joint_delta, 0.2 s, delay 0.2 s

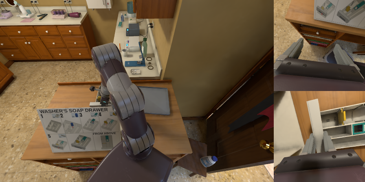R joints 28 27 26 108 61 19 60, 425 -308 93, 27 18 -94, 56 -83 0, 27. L joints 32 0 50 126 100 40 -4, 333 193 136, 47 -45 -75, -77 -63 -10, 94. Torso joints 776. Base. Head -57 51. Camera -16 -64 787, 35 -53 -77, -84 -55 0

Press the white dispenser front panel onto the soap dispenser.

R502504516487519497478473 B500500500
